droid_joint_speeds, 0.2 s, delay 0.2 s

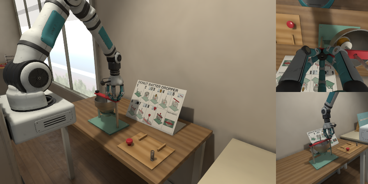R joints -15 29 111 -1 40 -24, 540 126 228, 0 -1 -100, 77 64 0, 22, tips 0 -19 147, 19 -6 146, 11 16 146, -11 15 146, -17 -6 146. Torso joints 786. Base. Camera -89 -681 609, 68 66 -32, 70 -72 -1

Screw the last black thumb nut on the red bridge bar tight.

[0.00, 0.01, -0.01, 0.01, 0.00, 1.96, 0.95, 0.000, 0.000, 0.000, 0.000, 0.000, 0.000, 0.000, 0.000, 0.000, 0.000, 0.000, 0.000, 0.000, 0.000, 0.000, 0.000, 0.000, 0.000, 0.00]
